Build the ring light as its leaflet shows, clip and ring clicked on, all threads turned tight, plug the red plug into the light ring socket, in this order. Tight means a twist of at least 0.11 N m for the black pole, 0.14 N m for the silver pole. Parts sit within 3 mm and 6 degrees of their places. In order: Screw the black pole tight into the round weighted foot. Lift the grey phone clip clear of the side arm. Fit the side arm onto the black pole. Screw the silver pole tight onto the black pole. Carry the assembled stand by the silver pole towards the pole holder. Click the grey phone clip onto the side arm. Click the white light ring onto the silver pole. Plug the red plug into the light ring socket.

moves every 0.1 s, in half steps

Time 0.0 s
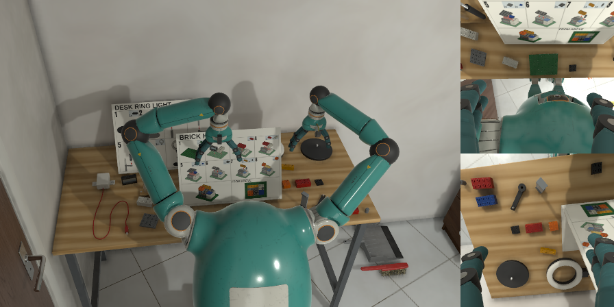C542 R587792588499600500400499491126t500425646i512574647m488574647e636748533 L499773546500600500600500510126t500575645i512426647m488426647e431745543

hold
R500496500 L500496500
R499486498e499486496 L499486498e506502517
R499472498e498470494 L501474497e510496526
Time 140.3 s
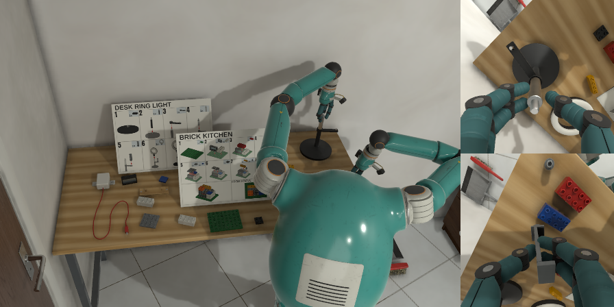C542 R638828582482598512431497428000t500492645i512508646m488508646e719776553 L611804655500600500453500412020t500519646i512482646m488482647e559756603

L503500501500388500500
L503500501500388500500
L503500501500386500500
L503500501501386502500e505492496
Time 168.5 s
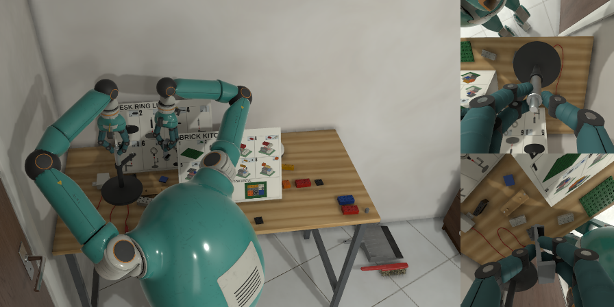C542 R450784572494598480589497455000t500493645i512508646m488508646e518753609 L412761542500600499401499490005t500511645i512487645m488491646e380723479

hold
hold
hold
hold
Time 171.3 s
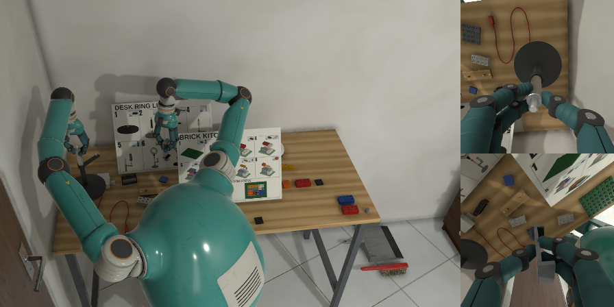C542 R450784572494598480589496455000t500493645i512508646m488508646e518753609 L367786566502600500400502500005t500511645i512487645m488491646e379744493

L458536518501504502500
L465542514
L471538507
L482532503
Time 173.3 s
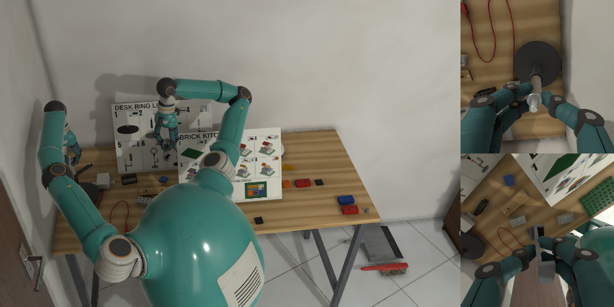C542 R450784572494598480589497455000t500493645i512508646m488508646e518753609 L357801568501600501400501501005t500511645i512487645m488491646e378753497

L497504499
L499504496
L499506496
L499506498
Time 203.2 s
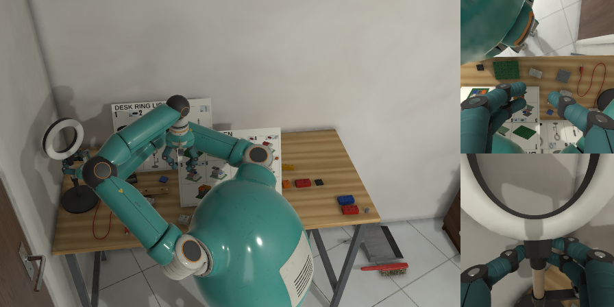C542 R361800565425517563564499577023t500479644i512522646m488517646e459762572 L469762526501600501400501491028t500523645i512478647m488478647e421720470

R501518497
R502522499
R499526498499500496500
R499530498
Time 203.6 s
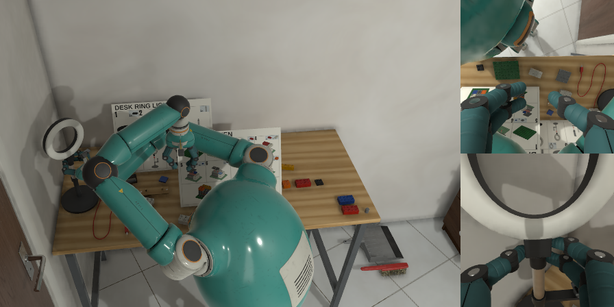C542 R361800565425516564565500576023t500479644i512522646m488517646e459763572 L469762526501600501400501491028t500523645i512478647m488478647e421720470

R502534499t500532483i500473489m500476488
R500538500
R501538497
hold
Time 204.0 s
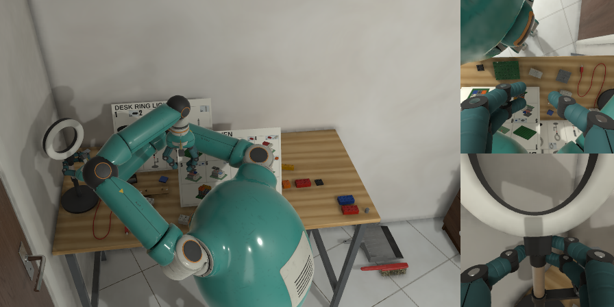C542 R362802565425517564565499576019t500482643i512521646m488515645e458764571 L469762525501600501400501491028t500523645i512478647m488478647e421720470

Ri500472488m500478490
hold
Rt500526486i500474489 Lt500502500i500499500m500499500
Rt500513495i500487496m500490496 Li500498500m500498500
R498512501t500499500i500500501m500499500
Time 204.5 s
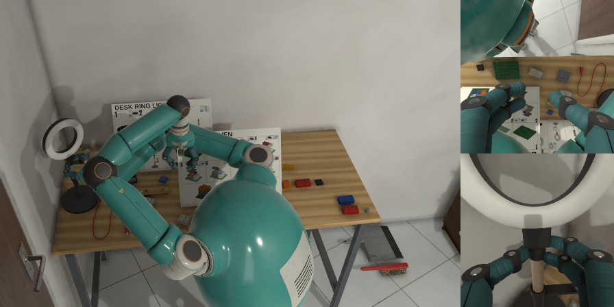C542 R362803565425517564565499576017t500484643i512522646m488515645e458764572 L469762526501600501400501491030t500524645i512477647m488477647e421720470

R499510498t500498500i500501500m500501500 Li500499500
Rt500497500i500502500m500502500
R511502489t500497500i500503499m500504500
R529492476t500494501i500503500m500507501
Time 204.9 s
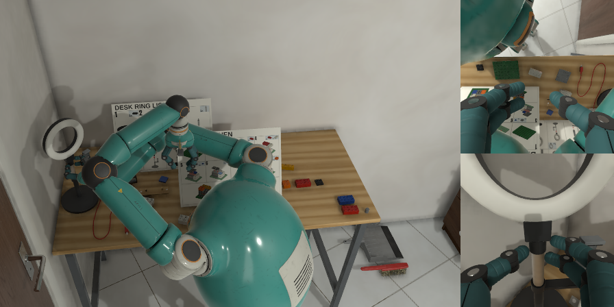C542 R364804563425518563564499577023t500480643i512525646m488518645e459764572 L469762526501600501400501491032t500525645i512476647m488476647e421720470

R546482463t500490501i500508499m500512501
R556474457t500493502i500503500m500507501
R561458474500498500500t500490502i500506500m500511501
R565440507500494500500e535422536
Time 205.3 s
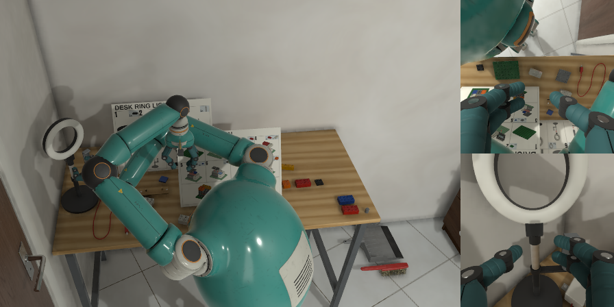C542 R376796556423518562563499578042t500470645i512530646m488528646e461758574 L469762526501600501400501491032t500525645i512476647m488476647e421720470

R564434539500490500500t500494501e555416558
R560438561499484498500e575434583
R553450576499478498500e595452601 L484502502500492500500
R548454585500474500500 L459500505500478500500
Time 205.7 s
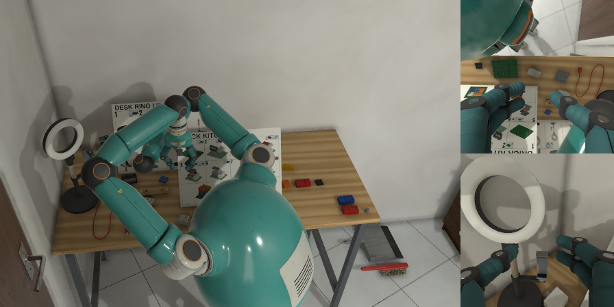C542 R388783570415518550551499586049t500466646i512532646m488532646e477743591 L466762526501600501401501486032t500525645i512476647m488476647e421720469

R540466587499474498500 L430500508500458500500
R530478589499476498500 L403502510498436501500
R519482578500482500500 L392502509498424501500
R513490561500488500500 L392502509498418501500e487502466
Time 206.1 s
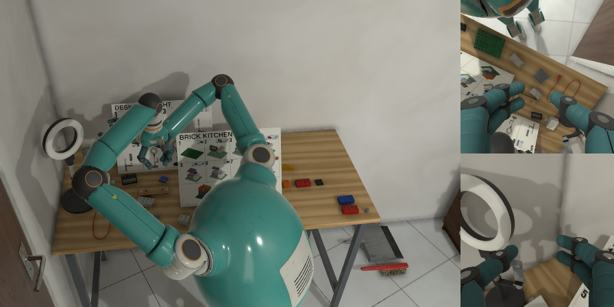C542 R394777587409518536537499593049t500466646i512533646m488532646e501740608 L445762528501600500420501440032t500525645i512476647m488476647e416722463

R505494536500492500500 L398508509498414501500e490502469
R501496515 L407516508501414502500e493502481
L417532508501416502500e489508483
L429550506501416502500e487512488
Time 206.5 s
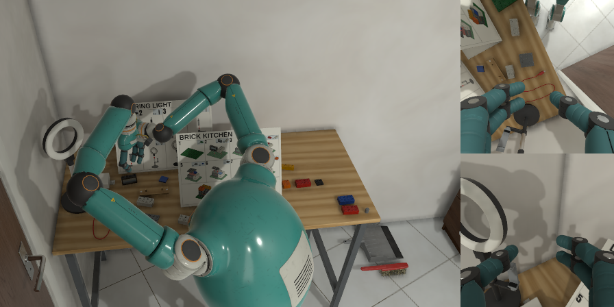C542 R395777590408518534534499594049t500466646i512533646m488532646e506741611 L425767529501600501473501404032t500525645i512476647m488476647e414723458

R500502500 L446566504498416501500e486516491
L463576504498416501500e487516494
L475582503501416502500e490514495
L485584501501414502500e492510497
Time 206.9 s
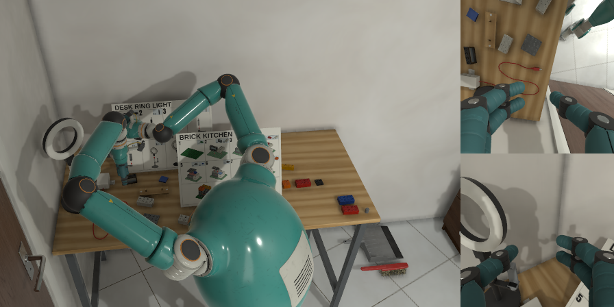C542 R395777590408518534534499594049t500466646i512533646m488532646e506741611 L417784530501600500537500407032t500525645i512476647m488476647e411726456

L491588499500414500500
L492590501500414500500
L492596501500414500500
L492596501499416503500e494518517
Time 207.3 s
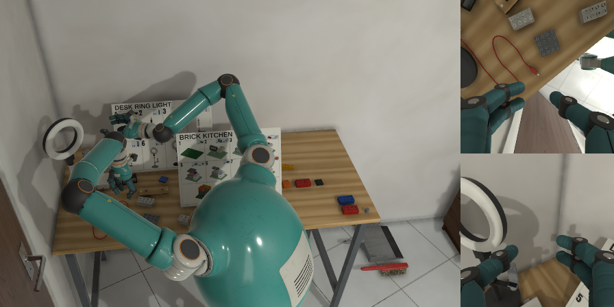C542 R395777590408518534534499594049t500466646i512533646m488532646e506741611 L415805530501600500586499449032t500525645i512476647m488476647e409730458

L492600501499416503500e496518523
L492606501501416502500e496522527
L494612500502422499500e492532529
L492614501500432500500e491540533
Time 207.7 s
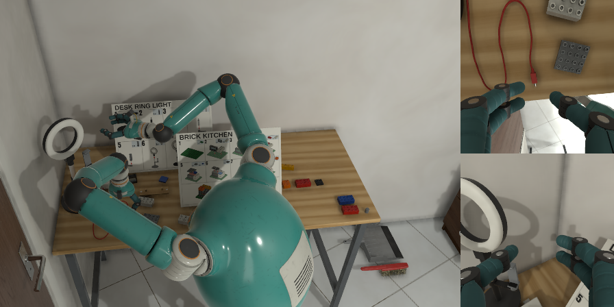C542 R395777590408518534534499594049t500466646i512533646m488532646e506741611 L413829530501600500600500507032t500525645i512476647m488476647e407736464

L494596500500454500500e493540531
L498564501
L500532500503496501500
L500510500
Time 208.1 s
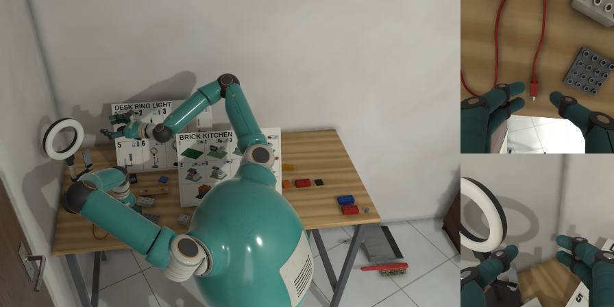C542 R395777590408518534534499594049t500466646i512533646m488532646e506741611 L413841530500600500598500522032t500525645i512476647m488476647e406742469

L502502499500500500500
hold
hold
hold
L496508500t500496500i500505500m500505500
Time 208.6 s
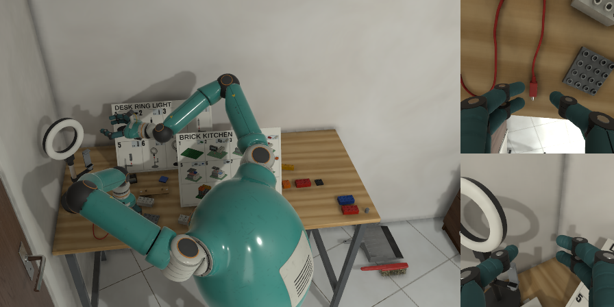C542 R395777590408518534534499594049t500466646i512533646m488532646e506741611 L413841530500600500598500522032t500525645i512476647m488476647e406743469

L493516498
L493522498498498501500
L496522500t500493498i500506498m500506498
L497520499t500499500i500501500m500501500
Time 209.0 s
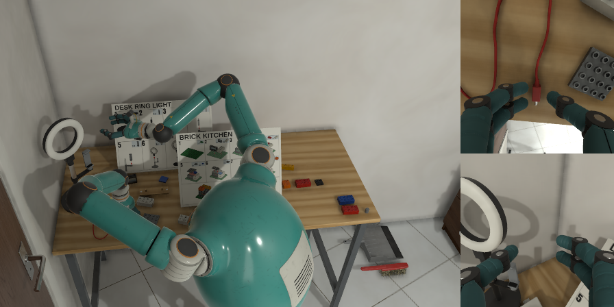C542 R395777590408518534534499594049t500466646i512533646m488532646e506741611 L411846530500600499597500522022t500520645i512481646m488481646e405745470

L499516498t500493498i500506498m500506498
L500512500t500502501i500498501m500498501
L500508500
hold
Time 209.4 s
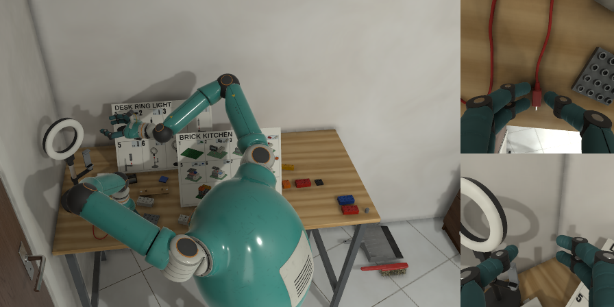C542 R395777590408518534534499594049t500466646i512533646m488532646e506741611 L411848530500600499597500522019t500518645i512483646m488483646e405747470

Lt500502501
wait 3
L500502500
hold
L500504500
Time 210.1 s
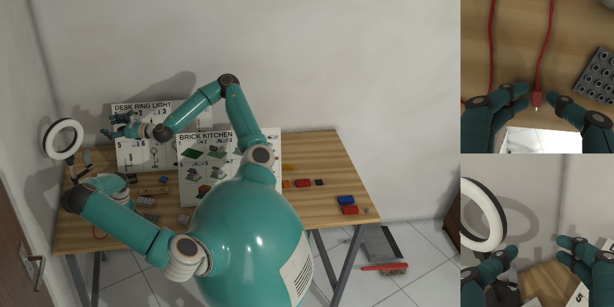C542 R395777590408518534534499594049t500466646i512533646m488532646e506741611 L411849530500600499597500522022t500520645i512481647m488481647e405747471

hold
hold
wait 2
L500502500
L500504500
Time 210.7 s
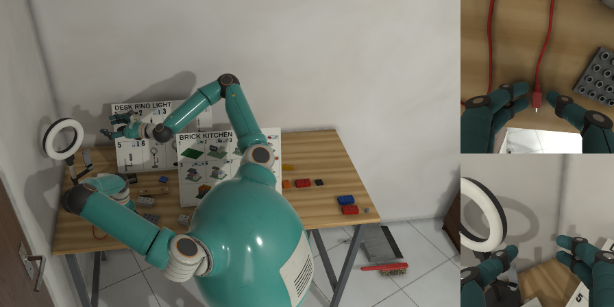C542 R395777590408518534534499594049t500466646i512533646m488532646e506741611 L411849530500600499597500522022t500520645i512481647m488481647e405748471

L500504500
L500504500
L500504500
hold
L500502500
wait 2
Lt500495500i500505500m500505500
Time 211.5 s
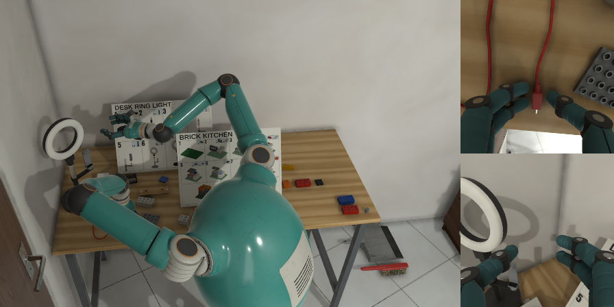C542 R395777590408518534534499594049t500466646i512533646m488532646e506741611 L411850530500600499597500523022t500520645i512481646m488481647e405748471

hold
Lt500495500m500505500
Lt500495500i500505500m500505500
Lt500495500i500505500m500505500
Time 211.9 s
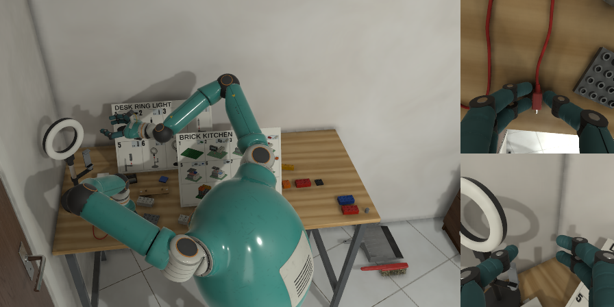C542 R395777590408518534534499594049t500466646i512533646m488532646e506741611 L411850530500600500597500522012t500515646i512486647m488486647e405748471

Lt500495500i500505500m500505500
Lt500500499i500505500m500500499
L497502499t500496498i500502499m500503498
Lt500491496i500505497m500507497
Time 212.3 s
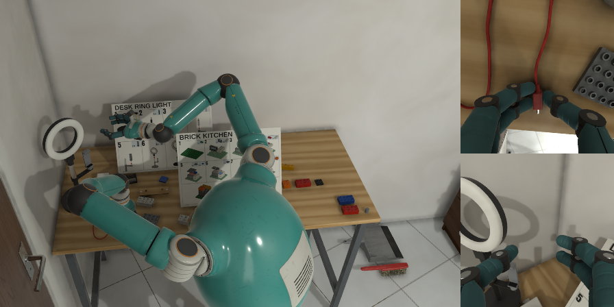C542 R395777590408518534534499594049t500466646i512533646m488532646e506741611 L411850530500600500597500522009t500515646i512490647m488488647e405748471

L500500500t500486494i500507496m500510496
Lt500490496i500505498m500508498
Li500506498
hold
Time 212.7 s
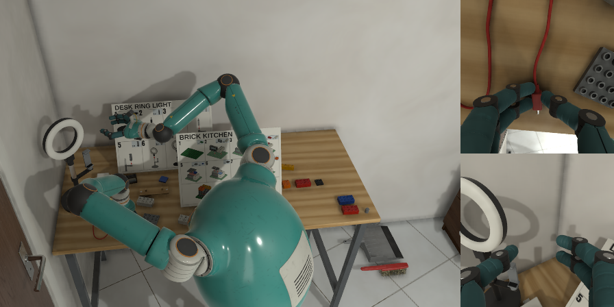C542 R395777590408518534534499594049t500466646i512533646m488532646e506741611 L411850530500600499597500523007t500513645i512489646m488488647e405748471

hold
L502482499
L502464499500502500500
L496448500500512500500
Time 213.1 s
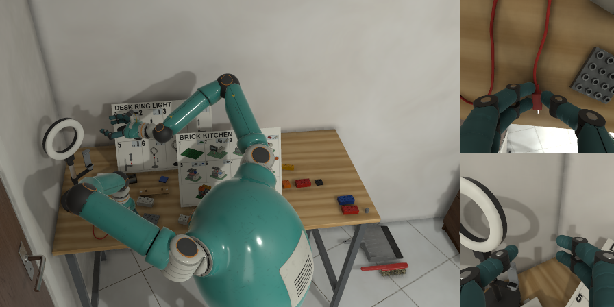C542 R395777590408518534534499594049t500466646i512533646m488532646e506741611 L411846530500600499598500522007t500513645i512489646m488488647e405746470

L492440501500524500500
L484440502500538500500
L478446504501548502500
L474452504505554509500e501478476
